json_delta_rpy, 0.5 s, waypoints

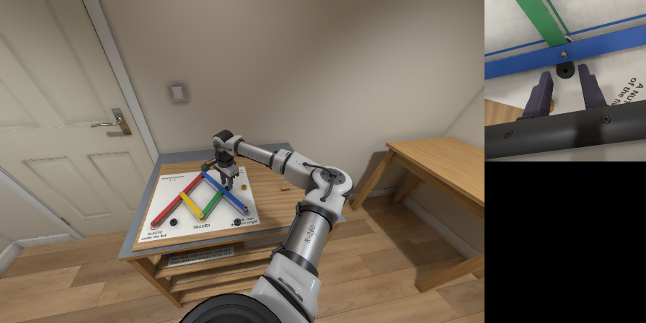R 763 -29 849, 0 0 -100, 82 57 0, 34. Base. Camera 255 -14 1374, 77 -13 -62, -16 -99 0

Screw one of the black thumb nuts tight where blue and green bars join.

{"arm": {"position": {"x": 0.4, "y": 0.9, "z": -22.0}, "rotation": {"roll": 0.0, "pitch": -0.1, "yaw": 0.2}}, "base": {"forward": -0.1, "left": -0.3, "turn_left": 0.0}}
